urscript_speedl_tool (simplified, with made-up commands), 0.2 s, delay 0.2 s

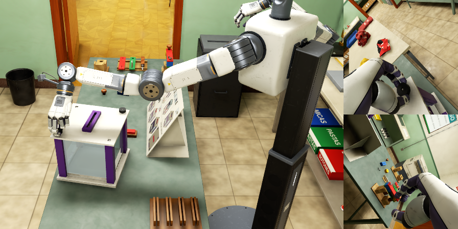R 398 710 1979, -25 90 36, -95 -15 -28, 22, tips 15 28 124, 24 65 125, 6 66 125, -10 41 66, -21 39 59. L -390 892 1233, 0 100 0, 17 0 99, 20, tips 15 -29 124, 23 -65 125, 6 -64 125, -10 -40 60, -21 -40 54. Base. Camera 1134, 3 54 84, 100 -5 0

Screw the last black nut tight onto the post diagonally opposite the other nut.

right: speedl(in_tool([0.000, 0.000, 0.000, 0.00, 0.00, 0.00]), a=5)
right: rq_move(196)
right: set_thumb([0.000, 0.000, 0.000])
right: set_index([0.000, 0.000, 0.000])
right: set_middle([0.000, 0.000, 0.000])
right: set_ring([0.000, 0.000, 0.000])
right: set_little([0.000, 0.000, 0.000])
left: speedl(in_tool([0.002, -0.005, 0.002, -0.02, -0.01, 1.31]), a=5)
left: rq_move(239)
left: set_thumb([-0.002, 0.028, 0.010])
left: set_index([0.001, -0.013, 0.005])
left: set_middle([0.001, -0.013, 0.006])
left: set_ring([0.000, 0.000, 0.000])
left: set_little([0.000, 0.000, 0.000])
set_base([0.000, 0.000, 0.00])
